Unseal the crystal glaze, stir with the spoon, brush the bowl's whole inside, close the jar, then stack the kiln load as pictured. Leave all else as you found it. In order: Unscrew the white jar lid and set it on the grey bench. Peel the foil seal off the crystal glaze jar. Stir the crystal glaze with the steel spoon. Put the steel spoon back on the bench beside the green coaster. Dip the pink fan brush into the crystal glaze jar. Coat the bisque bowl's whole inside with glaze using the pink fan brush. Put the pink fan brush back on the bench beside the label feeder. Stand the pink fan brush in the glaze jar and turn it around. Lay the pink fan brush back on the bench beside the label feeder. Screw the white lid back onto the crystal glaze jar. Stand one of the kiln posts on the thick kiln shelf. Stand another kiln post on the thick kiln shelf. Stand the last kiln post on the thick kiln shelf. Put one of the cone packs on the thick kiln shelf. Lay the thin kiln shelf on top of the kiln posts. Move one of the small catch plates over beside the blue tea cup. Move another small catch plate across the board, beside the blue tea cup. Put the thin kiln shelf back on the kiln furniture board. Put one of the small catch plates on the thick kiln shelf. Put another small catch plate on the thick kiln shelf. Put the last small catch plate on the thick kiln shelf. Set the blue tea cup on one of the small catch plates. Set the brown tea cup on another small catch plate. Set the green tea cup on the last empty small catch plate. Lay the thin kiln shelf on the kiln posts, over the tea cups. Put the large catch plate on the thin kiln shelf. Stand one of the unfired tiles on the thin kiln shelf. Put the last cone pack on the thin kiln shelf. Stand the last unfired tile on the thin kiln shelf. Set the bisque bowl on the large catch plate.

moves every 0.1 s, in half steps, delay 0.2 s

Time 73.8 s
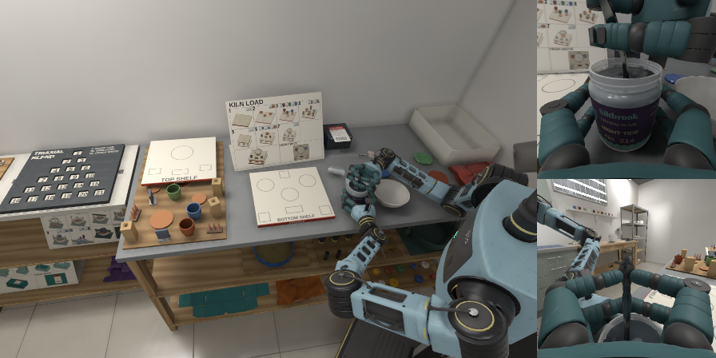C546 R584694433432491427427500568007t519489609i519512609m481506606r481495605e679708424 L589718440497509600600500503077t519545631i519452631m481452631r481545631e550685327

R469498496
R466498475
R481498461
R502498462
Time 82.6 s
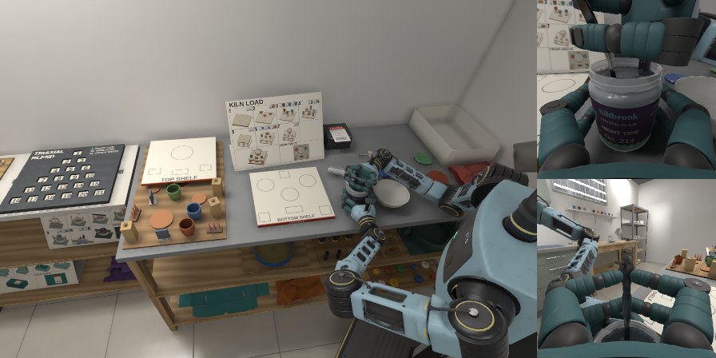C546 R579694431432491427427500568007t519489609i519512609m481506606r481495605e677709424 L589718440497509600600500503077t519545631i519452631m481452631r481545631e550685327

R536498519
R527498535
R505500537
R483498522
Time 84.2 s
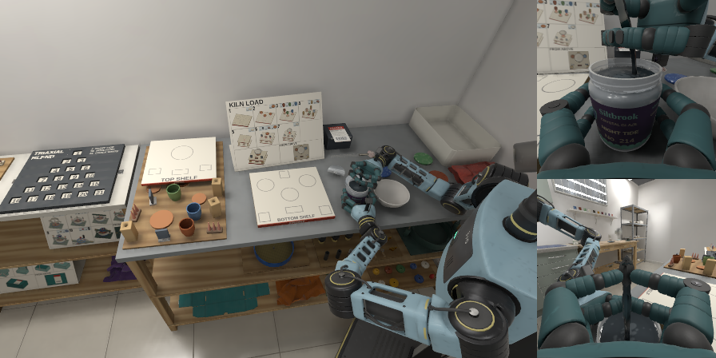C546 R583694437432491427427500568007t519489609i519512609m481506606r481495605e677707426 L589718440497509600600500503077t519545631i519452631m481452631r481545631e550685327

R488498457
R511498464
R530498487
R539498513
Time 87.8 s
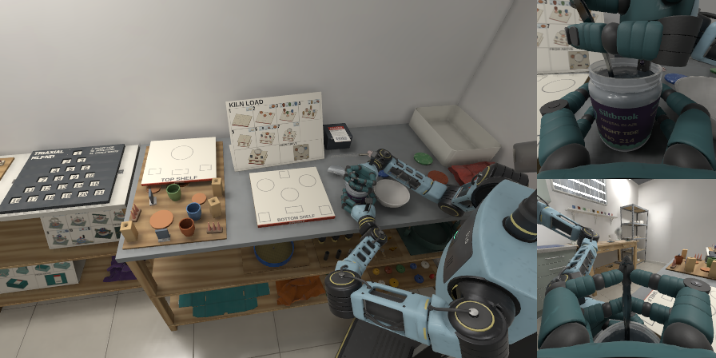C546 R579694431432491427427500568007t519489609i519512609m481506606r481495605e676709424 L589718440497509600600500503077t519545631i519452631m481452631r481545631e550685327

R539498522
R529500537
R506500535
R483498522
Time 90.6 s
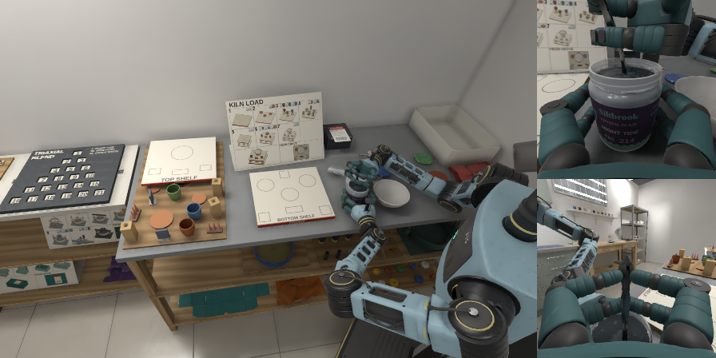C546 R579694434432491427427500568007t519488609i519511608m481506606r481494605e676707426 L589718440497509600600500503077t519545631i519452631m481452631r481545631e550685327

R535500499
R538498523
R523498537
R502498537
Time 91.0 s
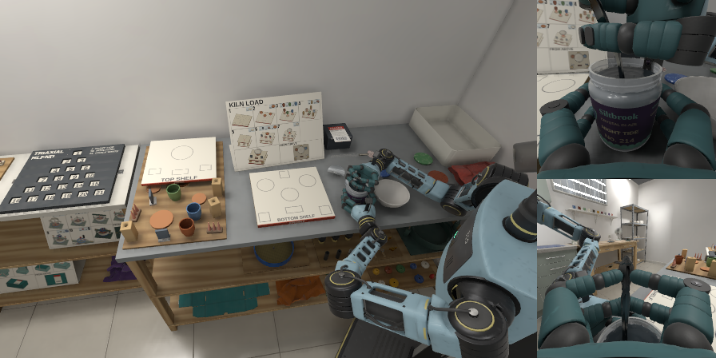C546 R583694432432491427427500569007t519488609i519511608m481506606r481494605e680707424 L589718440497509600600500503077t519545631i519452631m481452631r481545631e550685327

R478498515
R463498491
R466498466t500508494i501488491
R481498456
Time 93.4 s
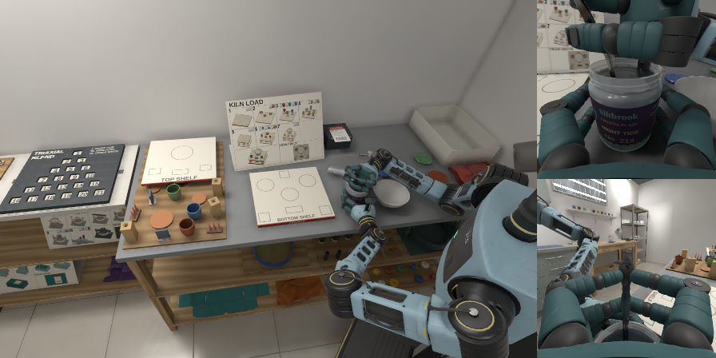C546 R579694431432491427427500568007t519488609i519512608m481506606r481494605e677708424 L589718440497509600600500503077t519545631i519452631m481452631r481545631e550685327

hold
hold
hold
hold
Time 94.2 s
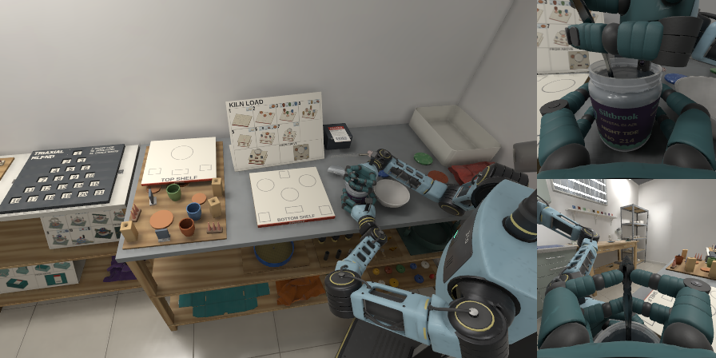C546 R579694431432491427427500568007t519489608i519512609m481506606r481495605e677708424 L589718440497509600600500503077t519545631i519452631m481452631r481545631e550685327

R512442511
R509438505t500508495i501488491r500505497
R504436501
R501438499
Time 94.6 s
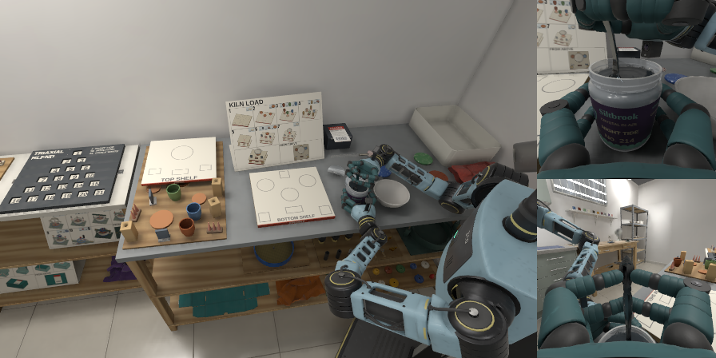C546 R580687433432491427427500568007t519489608i519512609m481506606r481495605e678706427 L589718440497509600600500503077t519545631i519452631m481452631r481545631e550685327

R500452497
R500470497
R500484497
R500490497
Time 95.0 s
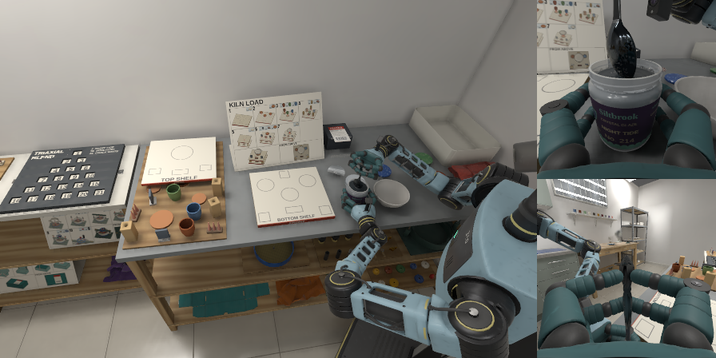C546 R581677433432492427427500568007t519489608i519512609m481506606r481494605e677705430 L589718440497509600600500503077t519545631i519452631m481452631r481545631e550685327

R501492496
hold
R501494496
R500494497
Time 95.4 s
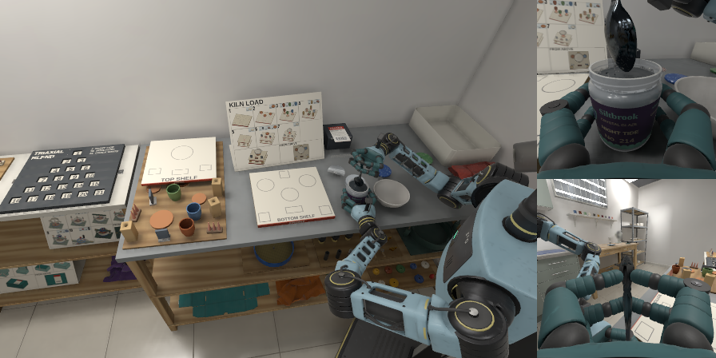C546 R581676433432491427427500568007t519489608i519512609m481506606r481494605e677704430 L589718440497509600600500503077t519545631i519452631m481452631r481545631e550685327

R500494497
R501494499
R501494499
R500492497
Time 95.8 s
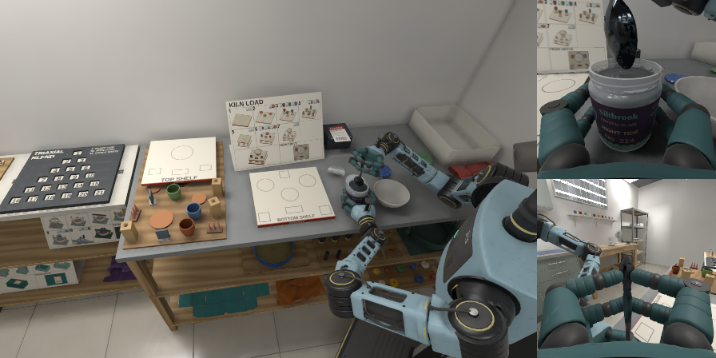C546 R581675433432491427427500568007t519489608i519512609m481506606r481494605e677704430 L589718440497509600600500503077t519545631i519452631m481452631r481545631e550685327

hold
R501494496i501488490
R501494496
R501494496
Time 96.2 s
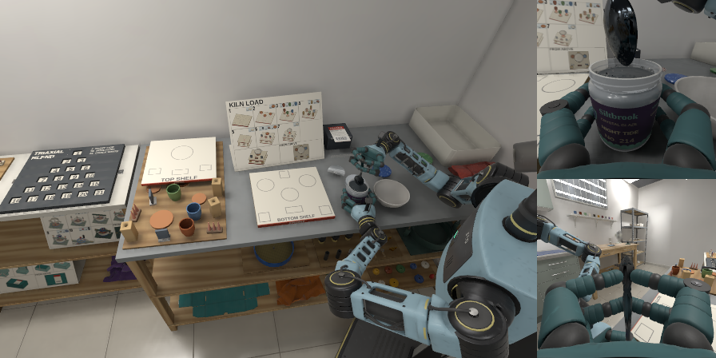C546 R580674433432491427427500568007t519489608i519512609m481506606r481494605e677704431 L589718440497509600600500503077t519545631i519452631m481452631r481545631e550685327

R500494497
R501494499
R501494499
R500494497
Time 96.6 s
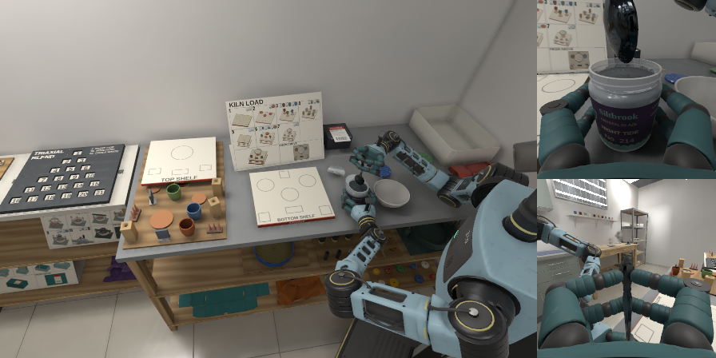C546 R581673433432491427427500568007t519489608i519512609m481506606r481494605e677704431 L589718440497509600600500503077t519545631i519452631m481452631r481545631e550685327

R501494496
R501494496
R501494496
R500494497
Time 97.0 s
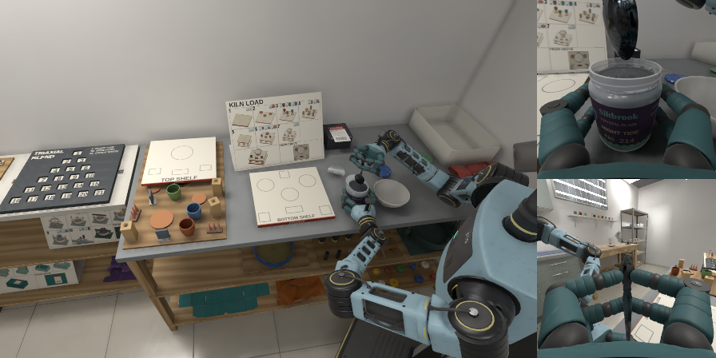C546 R581672433432491427427500568007t519489608i519512609m481506606r481494605e677704431 L589718440497509600600500503077t519545631i519452631m481452631r481545631e550685327

R500492497
hold
R501494496
R501494496
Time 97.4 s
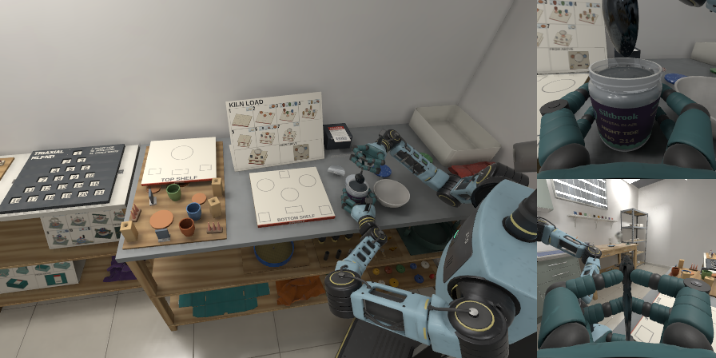C546 R581671433432491427427500568007t519489608i519512609m481506606r481494605e677703431 L589718440497509600600500503077t519545631i519452631m481452631r481545631e550685327

hold
R501496499
hold
hold
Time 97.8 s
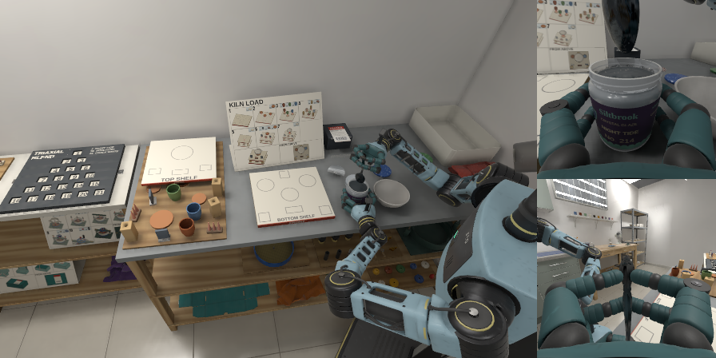C546 R581671433432491427427500568007t519489608i519512609m481506606r481494605e677703432 L589718440497509600600500503077t519545631i519452631m481452631r481545631e550685327

hold
hold
hold
hold
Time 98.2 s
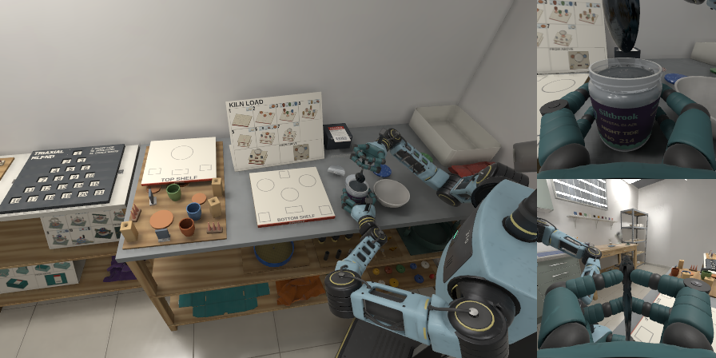C546 R581671433432491427427500568007t519489608i519512609m481506606r481494605e676703432 L589718440497509600600500503077t519545631i519452631m481452631r481545631e550685327

hold
hold
hold
hold
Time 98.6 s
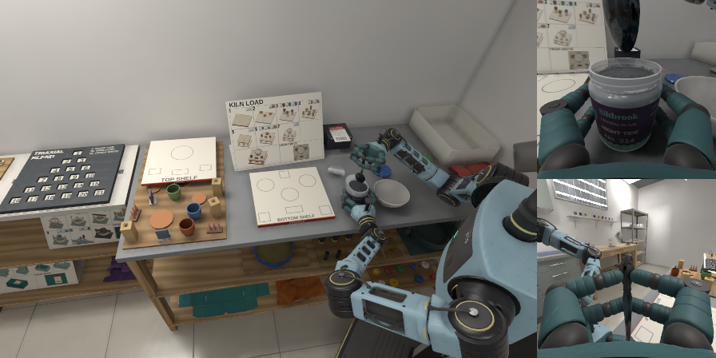C546 R581671433432491427427500568007t519489608i519512609m481506606r481494605e676703432 L589718440497509600600500503077t519545631i519452631m481452631r481545631e550685327

hold
hold
hold
hold
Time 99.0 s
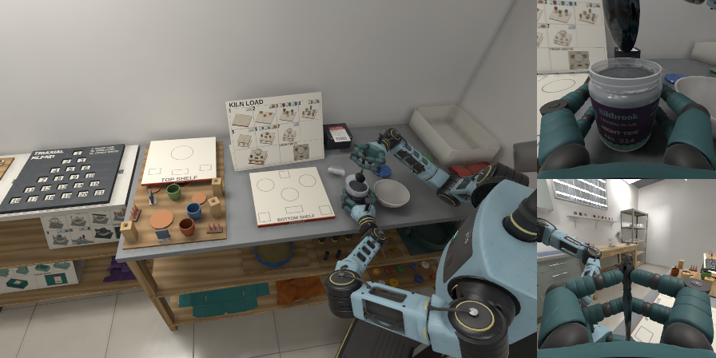C546 R581671433432491427427500568007t519489608i519512609m481506606r481494605e676703432 L589718440497509600600500503077t519545631i519452631m481452631r481545631e550685327

hold
hold
hold
hold
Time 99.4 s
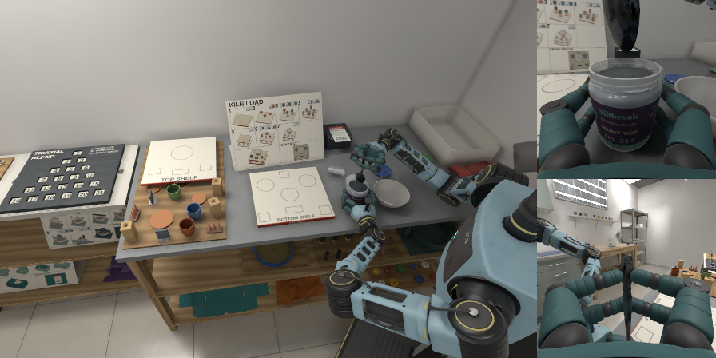C546 R581671433432491427427500568007t519489608i519512609m481506606r481494605e676703432 L589718440497509600600500503077t519545631i519452631m481452631r481545631e550685327

hold
hold
Rt500507495i501487489
hold
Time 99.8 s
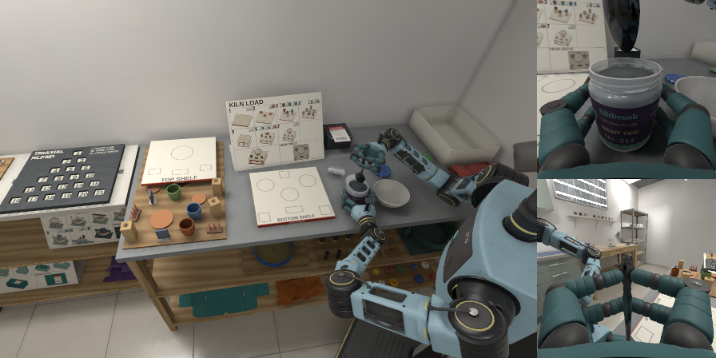C546 R581671433432491427427500568007t519489608i519512609m481506606r481494605e676703432 L589718440497509600600500503077t519545631i519452631m481452631r481545631e550685327

hold
hold
hold
R517480518501500499500
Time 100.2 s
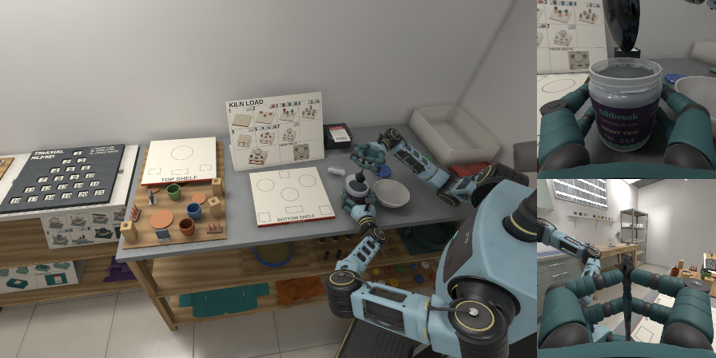C546 R581671433432491427427500568007t519489608i519512609m481506606r481494605e676703432 L589718440497509600600500503077t519545631i519452631m481452631r481545631e550685327

R535462542504502496500
R553464566511506485500
R565478580514512475500
R571492588517514469500
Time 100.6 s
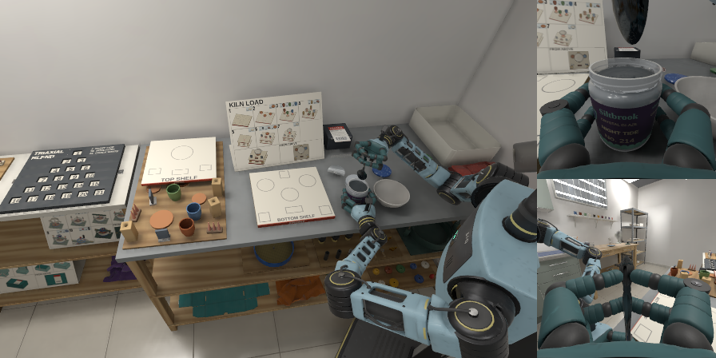C546 R586666440431495428428501569007t519489608i519512609m481506606r481494605e679700435 L589718440497509600600500503077t519545631i519452631m481452631r481545631e550685327

R573498589517516467500
R572504591517514467500
R572508591518514468500
R572512591519514466500
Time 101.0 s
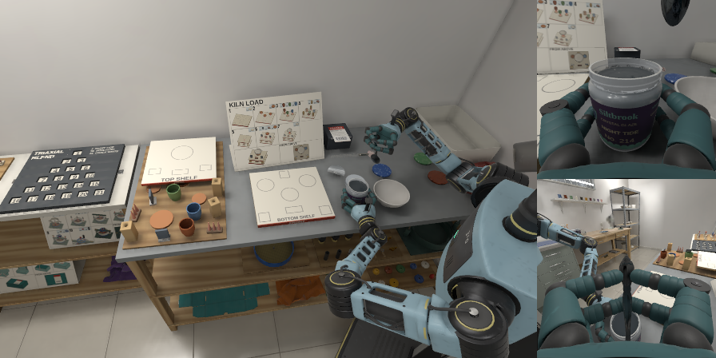C546 R597666455426514435435506575007t519489608i519512609m481506606r481494605e688690442 L589718440497509600600500503077t519545631i519452631m481452631r481545631e550685327

R573516589519516466500e533434527
R571520588518516465500
R570524587518516465500
R567530587519516464500
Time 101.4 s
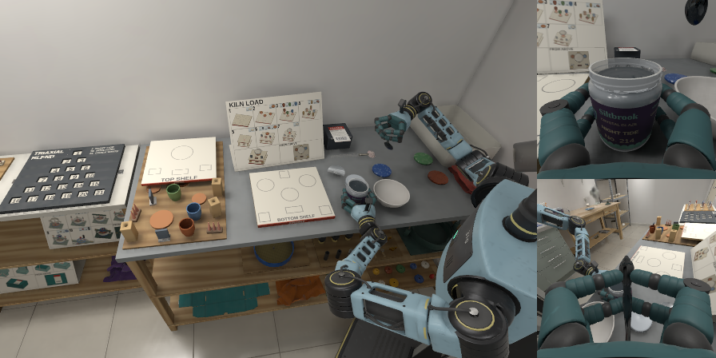C546 R610669472425535444444510582007t519489608i519512609m481506606r481494605e693679446 L589718440497509600600500503077t519545631i519452631m481452631r481545631e550685327

R567536587519516464500
R567542584519514464500
R567546581519514466500
R564554579519516466500
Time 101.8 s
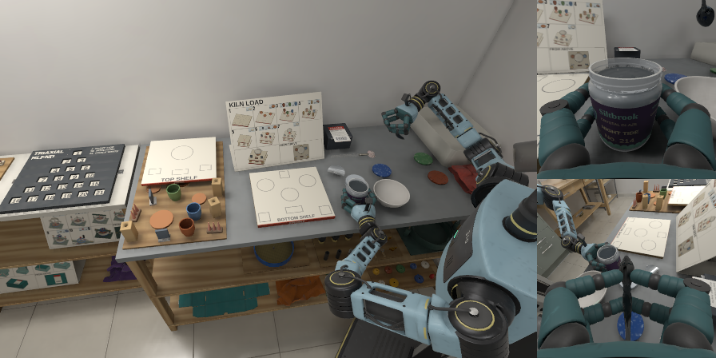C546 R622676489430556456454512588007t519489608i519512609m481506606r481494605e696668449 L589718440497509600600500503077t519545631i519452631m481452631r481545631e550685327

R561560576521516465500
R559568572521516465500
R555574568521516465500
R550584561519516464500
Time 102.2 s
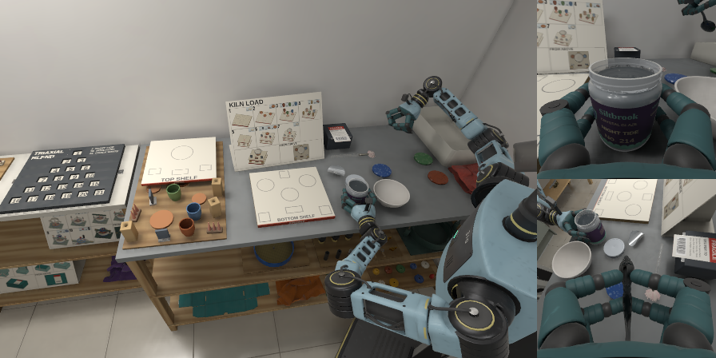C546 R633686504440573469464510593007t519489608i519512609m481506606r481494605e695661451 L589718440497509600600500503077t519545631i519452631m481452631r481545631e550685327

R544590556519516464500
R538598547519516464500
R533604541521516465500
R526610531518514471500
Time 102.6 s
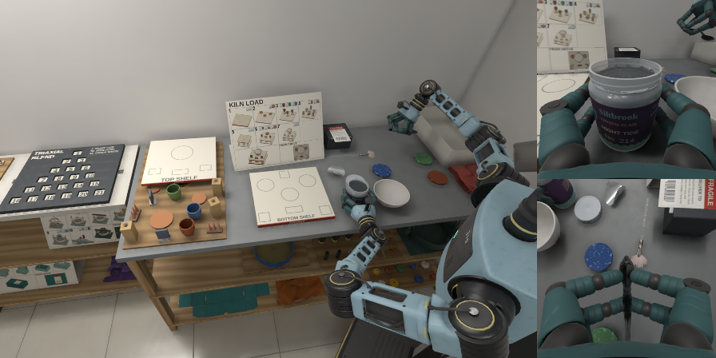C546 R643704517456589484477506597007t519489608i519512609m481506606r481494605e692662453 L589718440497509600600500503077t519545631i519452631m481452631r481545631e550685327

R520610523514510478500
R513594512509506487500
R507574504
R503552497
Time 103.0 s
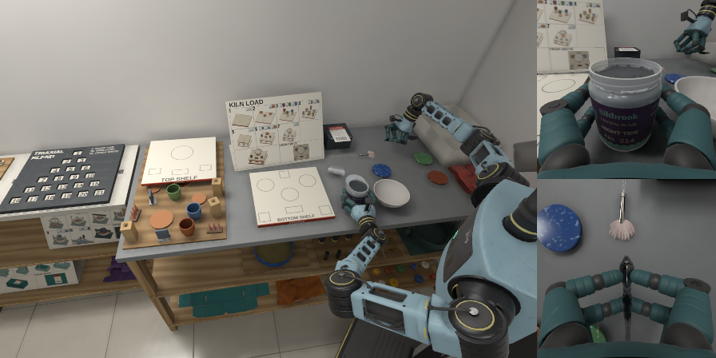C546 R647721522468595493483501599007t519489608i519512609m481506606r481494605e689667452 L589718440497509600600500503077t519545631i519452631m481452631r481545631e550685327

R501534496503500497500
R500518494
R500506497
hold
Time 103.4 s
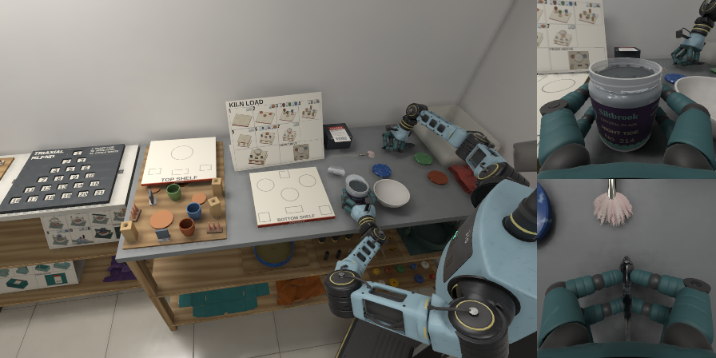C546 R648731522470595495484500599007t519489608i519512609m481506606r481494605e688670452 L589718440497509600600500503077t519545631i519452631m481452631r481545631e550685327

hold
hold
Rt500505497i501490492m500496497r500504497
Rt500502499i500496497m500499499r500501499
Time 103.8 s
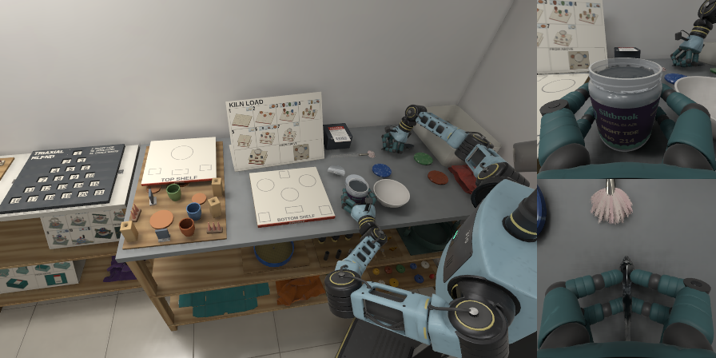C546 R648731523470595495484500599007t519489608i519512609m481506606r481494605e688670452 L589718440497509600600500503077t519545631i519452631m481452631r481545631e550685327

Rt500499500i500501500m500501500r500499500
Rt500497500i500504500m500503500r500497500
Rt500494500i500506500m500505500r500495500
Rt500488500i500512500m500514501r500486501
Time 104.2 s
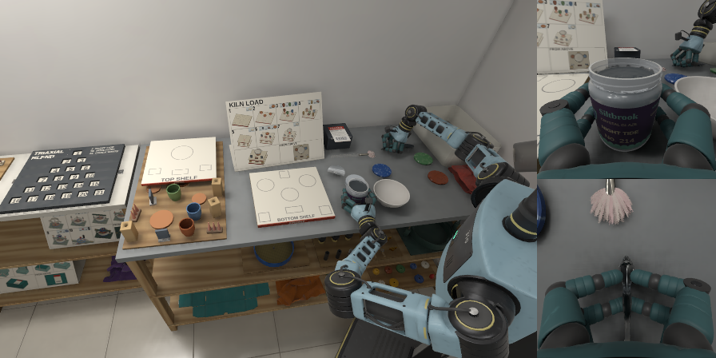C546 R648731523470595495484500599007t519488609i519512609m481507606r481493606e688670452 L589718440497509600600500503077t519545631i519452631m481452631r481545631e550685327

Rt500491500i500509500m500514502r500486502
Ri500506500r500489503
Rr500494502
hold
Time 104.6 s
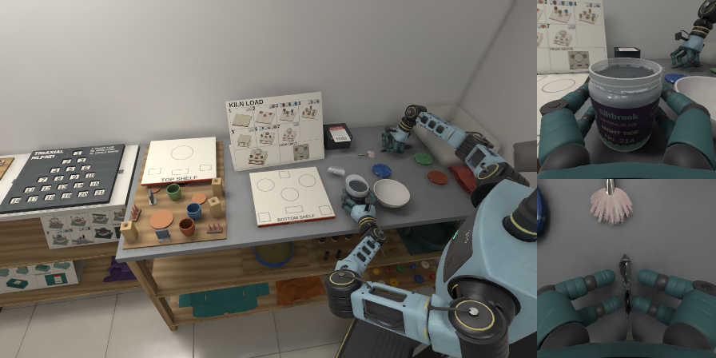C546 R648731523470595495484500599028t519478609i519522609m481519608r481481607e688670452 L589718440497509600600500503077t519545631i519452631m481452631r481545631e550685327

R501496496m500501501
R501488496
R501476496
R501458496
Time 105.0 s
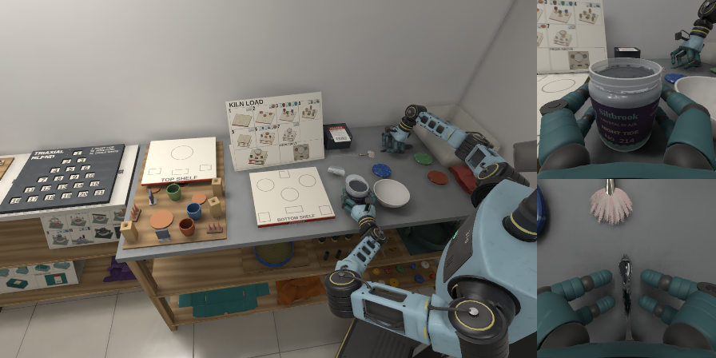C546 R648731523470595495484500599030t519477609i519523609m481523609r481478609e688670452 L589718440497509600600500503077t519545631i519452631m481452631r481545631e550685327

R500444494
R501432496
R501430496
R501448496
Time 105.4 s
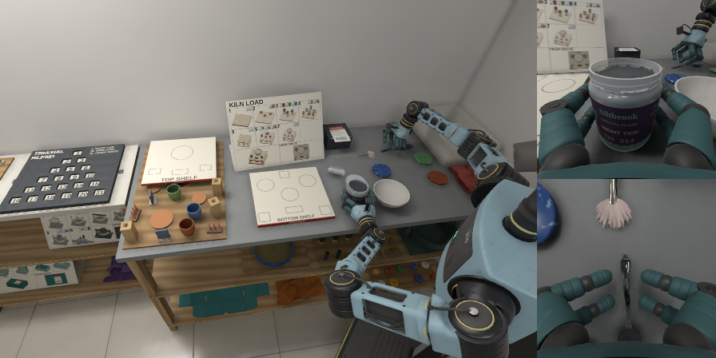C546 R648723522471595496484500599030t519477609i519523609m481523609r481478609e690666452 L589718440497509600600500503077t519545631i519452631m481452631r481545631e550685327

hold
hold
hold
hold
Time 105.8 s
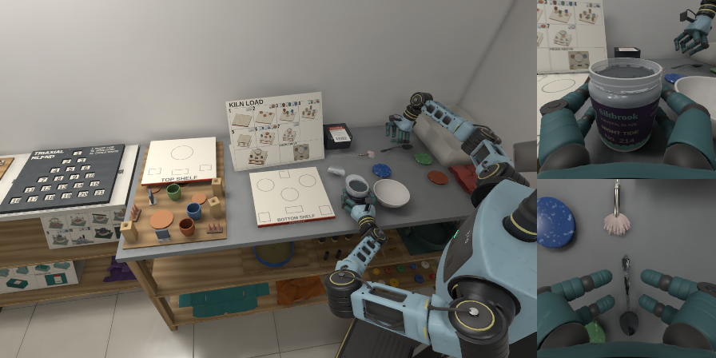C546 R648716522470595496484500599030t519477609i519523609m481523609r481478609e691664453 L589718440497509600600500503077t519545631i519452631m481452631r481545631e550685327

R475462489500500494500t500496502i500504502m500504502r500495502
R446428479502502489500
R415420472502502483500r500496502
R396438466503502481500t500499501
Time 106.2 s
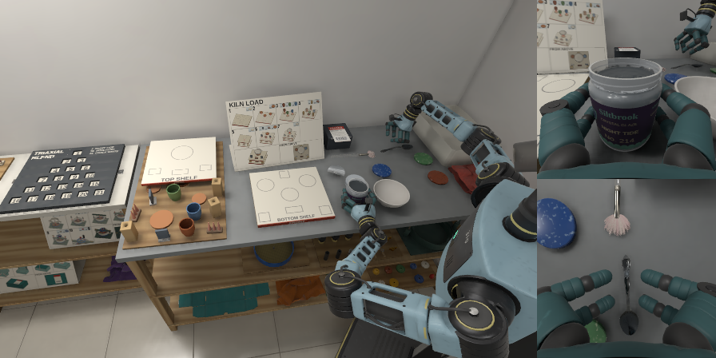C546 R645712522472596495484500599033t519475610i519525610m481524610r481476610e690663453 L589718440497509600600500503077t519545631i519452631m481452631r481545631e550685326

R382464464503502479500
R376484461505502480500
R376508461505502480500
R380530463505502480500
